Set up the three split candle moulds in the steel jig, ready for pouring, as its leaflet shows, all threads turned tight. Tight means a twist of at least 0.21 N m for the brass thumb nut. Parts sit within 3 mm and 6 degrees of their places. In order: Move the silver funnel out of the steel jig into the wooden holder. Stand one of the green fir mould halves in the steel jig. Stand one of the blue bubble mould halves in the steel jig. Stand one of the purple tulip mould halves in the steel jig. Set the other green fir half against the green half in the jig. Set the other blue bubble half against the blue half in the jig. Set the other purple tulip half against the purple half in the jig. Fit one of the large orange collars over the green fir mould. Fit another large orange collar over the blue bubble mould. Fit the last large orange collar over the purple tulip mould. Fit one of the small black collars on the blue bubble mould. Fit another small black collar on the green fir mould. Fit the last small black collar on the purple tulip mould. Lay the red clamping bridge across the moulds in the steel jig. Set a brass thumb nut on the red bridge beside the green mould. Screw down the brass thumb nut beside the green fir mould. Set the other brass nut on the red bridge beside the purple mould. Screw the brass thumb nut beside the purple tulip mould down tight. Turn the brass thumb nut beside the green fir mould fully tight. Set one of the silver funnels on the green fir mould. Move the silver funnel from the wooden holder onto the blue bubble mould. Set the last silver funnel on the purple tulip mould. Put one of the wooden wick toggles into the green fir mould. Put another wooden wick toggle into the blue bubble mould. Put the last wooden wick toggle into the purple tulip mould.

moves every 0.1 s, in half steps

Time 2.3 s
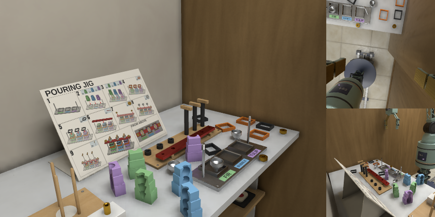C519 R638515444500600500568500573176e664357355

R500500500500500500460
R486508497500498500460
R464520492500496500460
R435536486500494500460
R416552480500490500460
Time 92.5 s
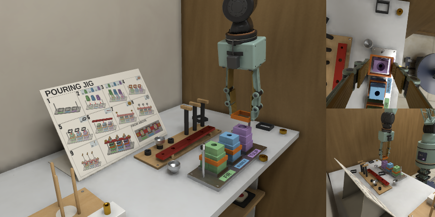C519 R563576454513598513573500432064e599392398

R493574487
R498552495
R501526498
hold
hold
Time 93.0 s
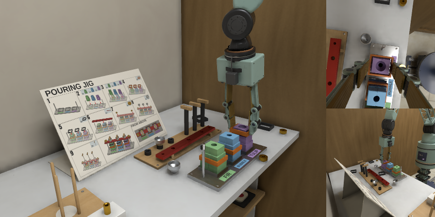C519 R563585453512598512573500432064e593399403

hold
hold
R500502500
R500506500
R500508500
R500510500
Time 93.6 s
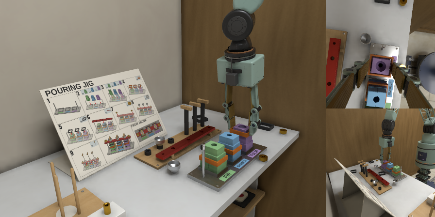C519 R563587453512598512573500432064e592399403

R500510500
R500510500
R500510500
R500510500
R500510500
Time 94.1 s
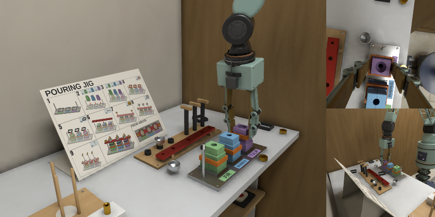C519 R563589453512598512573500432064e591401405

R500510500
R500510500
R500508500
R500508500
R500510500
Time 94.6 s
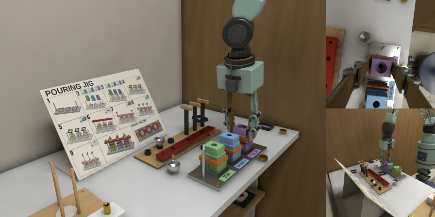C519 R563592453512598512573500431064e590403406

R500510500
R500508500
R500506500
hold
hold
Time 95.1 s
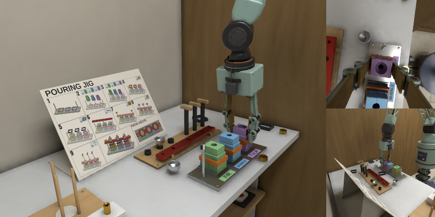C519 R563593453512598512573500432064e589404407

R500502500500500500510
R500502500500500500509
hold
hold
hold
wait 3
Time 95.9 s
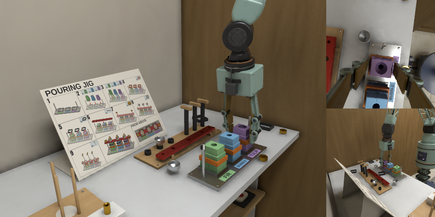C519 R563594453512598512573500432073e589404407

R500472500
R500444500
R498416499500498500500
R492410502498494499489
R482420504496482500500
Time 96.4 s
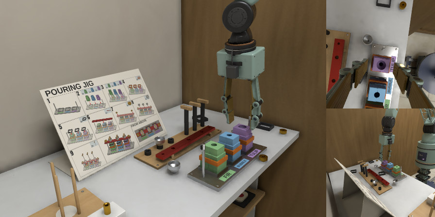C519 R562578453511599513574500433073e596394399

R469442506492468498500
R459470508489454499500
R453490507487442500500
R455504508488436501500
R457512509489436503500
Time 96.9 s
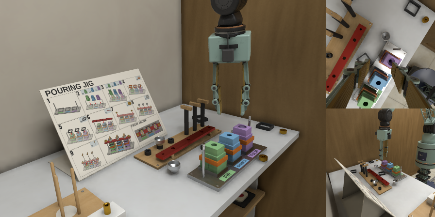C519 R552570455508599508596495472062e597393398

R458522507489436503500
R457532509490434506500
R458548507490440506500
R465562506493448505500
R468580505496462507500
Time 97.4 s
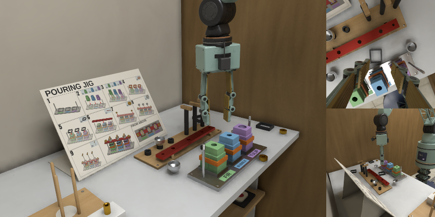C519 R541581456503600501596497528062e590402405

R478590502499476506500
R489580503500488504500
R495562502
R500534500501498503500
hold
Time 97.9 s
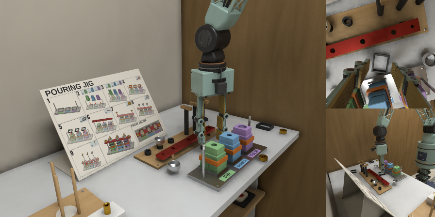C519 R537599457501600500592499540062e582414413

R500502500
hold
hold
R500516500
R500532500
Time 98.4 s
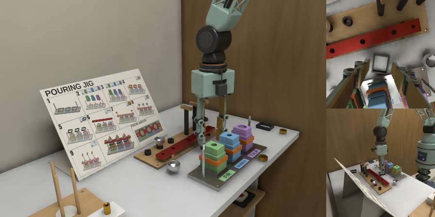C519 R537600457500600500592500540062e582415413

R500534500
R500522500
R500510500
R500508500
hold
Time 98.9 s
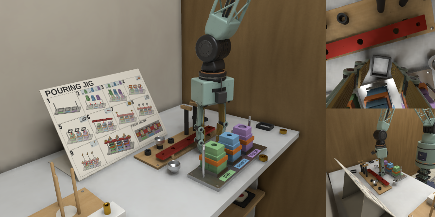C519 R537606457500600500592500540062e580419416

hold
R500500500500500500482
hold
hold
hold
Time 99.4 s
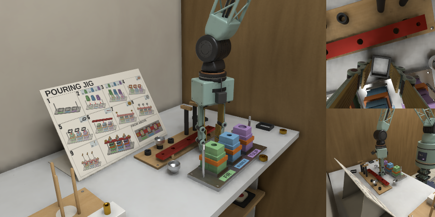C519 R537606457500600500592500540050e580419416

hold
hold
R501472498500500500493
R501440498
R504406493500498500500
R506396489500494500500
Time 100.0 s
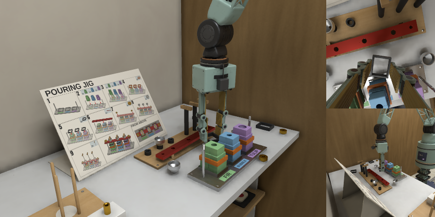C519 R538592456499600501591500541050e584411411

R511402483498488499500
R514420478496484498500
R518450467496476498500
R524472456499470497500
R528498447499464497500
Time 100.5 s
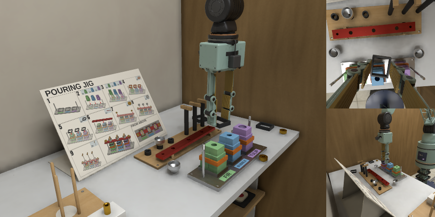C519 R543576447499600501580500560050e593396400

R534516441498464499500
R528524452498472499500
R521518466498484499500
R509510482
R504504493496498498500
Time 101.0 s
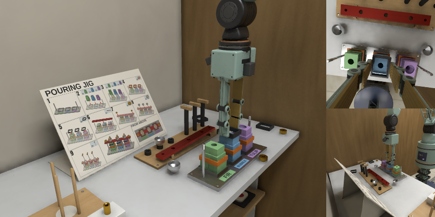C519 R548580438499600501568500573050e594394397

hold
hold
hold
R501502503
R502506501
R500510500
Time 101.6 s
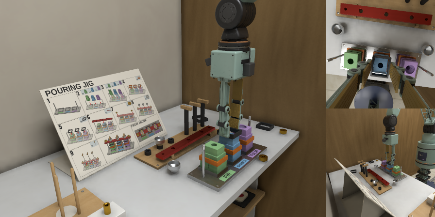C519 R548581438500600500568500573050e593395398

R500510500
R500510500
R500510500
R500512500
R500510500
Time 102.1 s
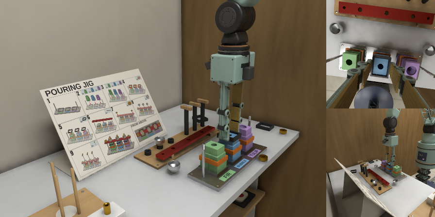C519 R548584438500600500568500573050e592397399

R500510500
R500510500
R500510500
R500510500
R500510500
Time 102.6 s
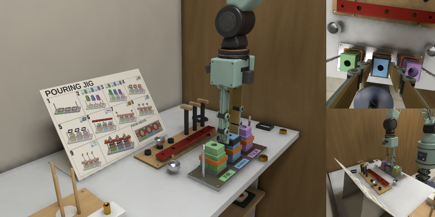C519 R548586438500600500568500573050e590398400

R500510500
hold
hold
R500500500
hold
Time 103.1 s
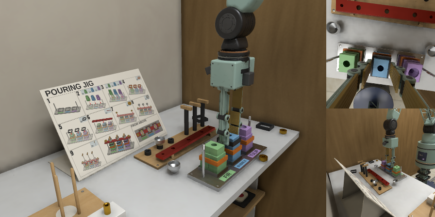C519 R548587438500600500568500573050e590399400

hold
hold
R500500500500500500510
R500500500500500500509
hold
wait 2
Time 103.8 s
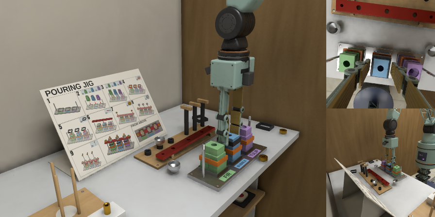C519 R548587438500600500568500573059e590399400

hold
R500476500
R500448504
R499420520500496500500
R494416540500490500500
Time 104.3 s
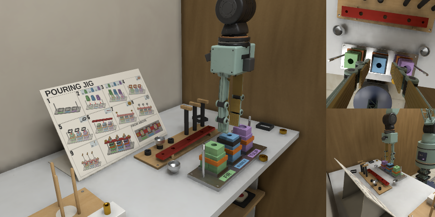C519 R548575441499600500567500575059e595393397

R491424572500482500500
R487442595499474497500
R487464613499466497500
R486476619500460500500
R486482622502454501500
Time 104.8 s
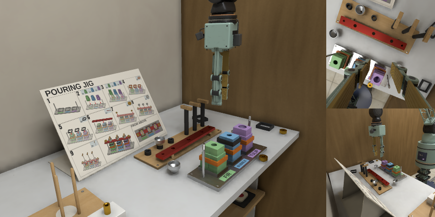C519 R545562468500600498542501591059e601394404

R485488621502450501511
R484488623504446502500
R486492624504444500500
R485498621504446500500
R484508623505448503500
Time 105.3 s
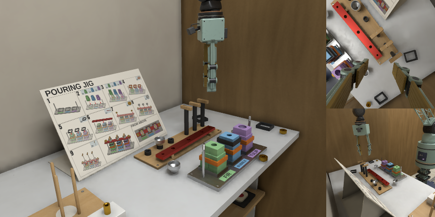C519 R541559496501600498498502600070e600408421

R486524622505452503500
R488538616505458503500
R486558602505466503500
R490572586505474503500
R491592568506480501500
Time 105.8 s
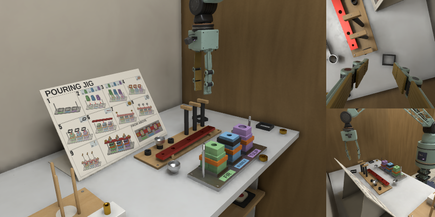C519 R538570524501600497463503593070e596431440

R491606554506486501500
R494610537505492503500
R497602523505496503500
R499578511
R498554504
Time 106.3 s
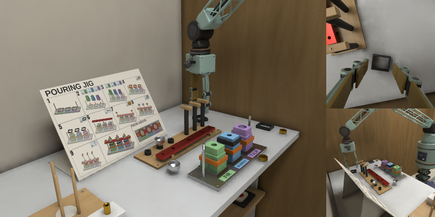C519 R537597533501600499456502590070e592451449

R500528500
R500510500
hold
hold
R500518500
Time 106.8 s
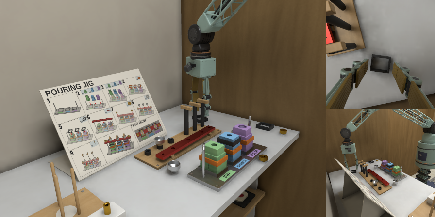C519 R537599533500600500456500590070e592451450

R500532500
R500534500
R500522500
R500512500
R500508500
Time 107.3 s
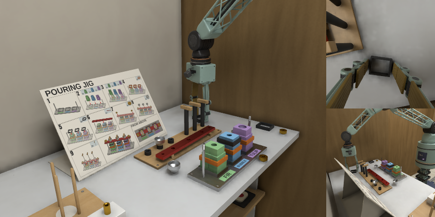C519 R537606533500600500456500590070e591455451

hold
R500500500500500500482
hold
hold
hold
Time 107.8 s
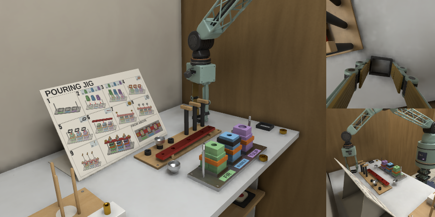C519 R537606533500600500456500590058e591456451

hold
hold
R500500500500500500492
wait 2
R500472500
R500442500
R501406498
R500388500
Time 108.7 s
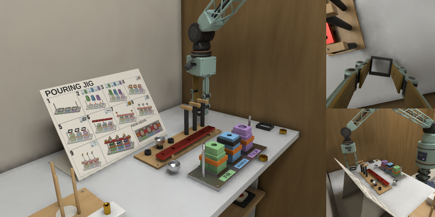C519 R537595533499600501456499590058e593448448

R501380498
R498384495
R499404477498498499500
R498426453
R497456421498496499500
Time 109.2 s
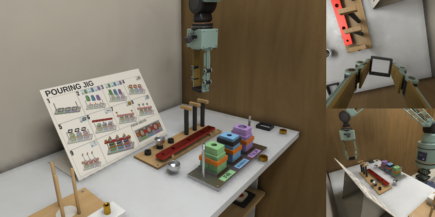C519 R537567528499600501455499589058e596430439

R495478395496492498500
R496500382497490496500
R496512380496488498500
R495520379496486498500
R496518377496486498500
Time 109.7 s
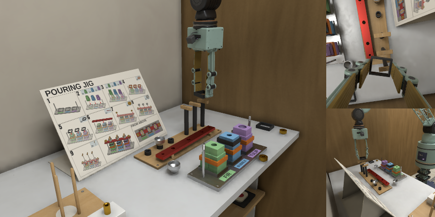C519 R536567498499600502447498585058e595412422

R496518377496486498500
R496518380494486499500
R496520380494486499500
R496520380495486497500
R495520379496486498500
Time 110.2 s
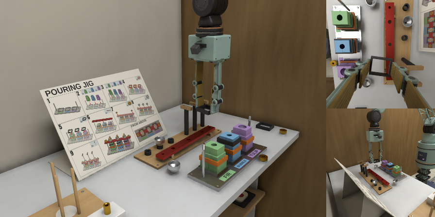C519 R535572465500600502436499577058e592402407

R495520379496488500500
R497520378496488500500
R496518380496488500500
R495518386496492498500
R495518400496494498500
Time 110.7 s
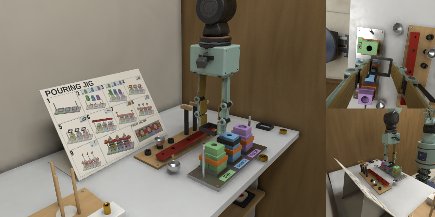C519 R534577433500600502429498570058e587395391

R497516426496496500500
R498514453496496500500
R498510478
R498504495496500500500
hold
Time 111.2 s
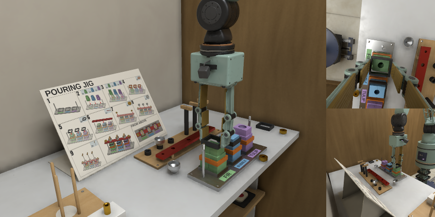C519 R534580421500600500427500568058e584395386

hold
hold
hold
R498502499
R498506499
R499508502
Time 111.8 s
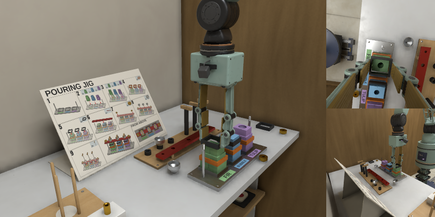C519 R533581422500600500427500568058e584395387

R499508502
R500510500
R500510500
R500512500
R500512500
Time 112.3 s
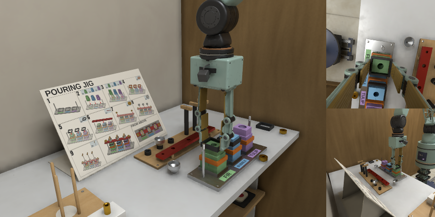C519 R533583422500600500427500568058e582397388

R500510500
R500510500
R500510500
R500510500
R500508500
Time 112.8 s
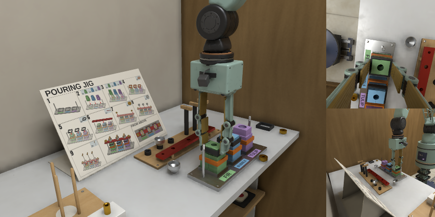C519 R533586422500600500427500568058e581399389

R500510500
R500508500
R500504500
R500500500
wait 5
R500500500500500500510
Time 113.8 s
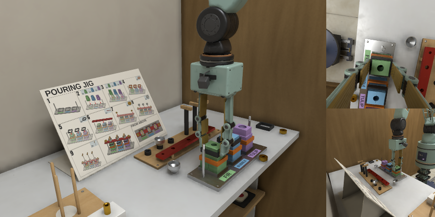C519 R533587422500600500427500568058e580399389

R500500500500500500509
hold
hold
hold
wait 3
R500472500
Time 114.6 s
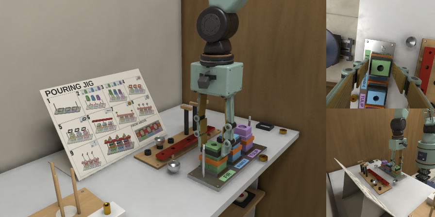C519 R533587422500600500427500568067e580399389

R503442504
R514424517503500499500
R528430533
R548450558502500496500
R566474581503500495500
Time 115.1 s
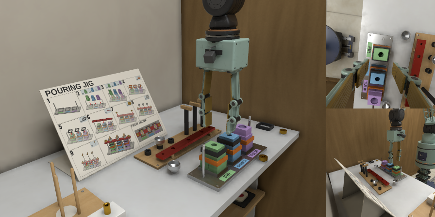C519 R539571429500600502427499568067e592389386

R576504591507500492500
R580518595509500491500
R580524595510500490500
R581528598511500488503
R582528596513500489500
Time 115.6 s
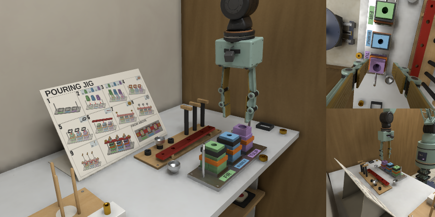C519 R560574454506600507427500568067e600392400

R580526595514500487500
R580526596514500487500
R579528597514500487500
R582526596515500490500
R580528596515498490500
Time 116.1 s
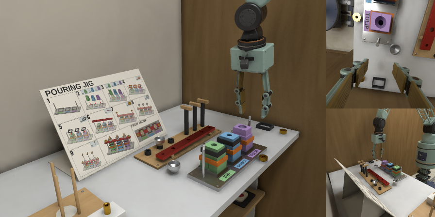C519 R581581479514598515427500568070e607399415

R580528595512498491500
R577534594512500491500
R569546583
R555556566508500493500
R534556543
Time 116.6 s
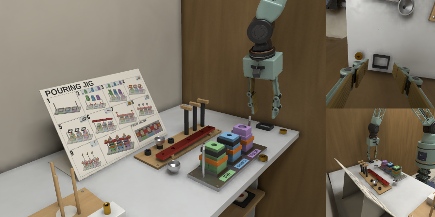C519 R600592501520596520427501568070e613409431

R515546519
R504526505
hold
hold
hold
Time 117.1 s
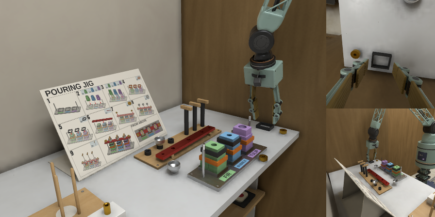C519 R602598504521595522426500568070e612414435

R500518500
R500532500
R499534502
R500522500
R500512500
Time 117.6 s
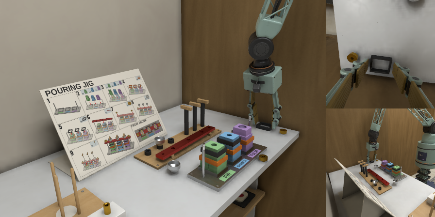C519 R602604504521595522427500568070e610418438

R500508500
hold
hold
hold
R500500500500500500482
hold
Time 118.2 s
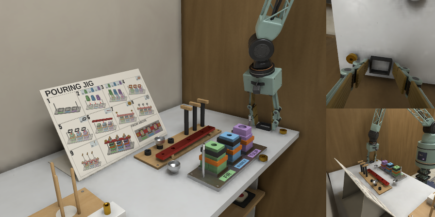C519 R602605504521595523427500568070e610419439

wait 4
R500500500500500500492
hold
hold
R492472489
R482444474
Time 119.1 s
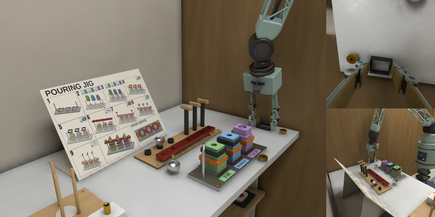C519 R601603503521595523426500568058e610417437

R462424448
R445426429
R435424415
R431426413
R432428411
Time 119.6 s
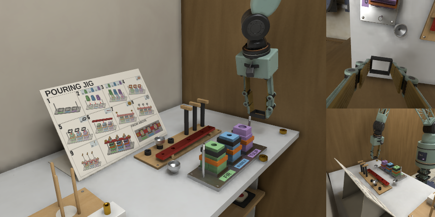C519 R587583485521595525426499568058e605401417

R432430411496502500500
R430432410
R430442410
R435466418
R443494428
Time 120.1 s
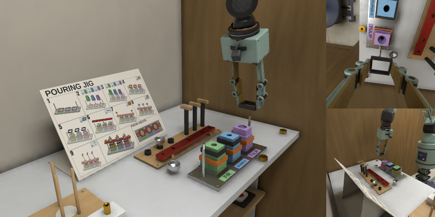C519 R569567462521595524427499568058e600389395

R457530445
R469556461
R484564480
R491552491
R499528497
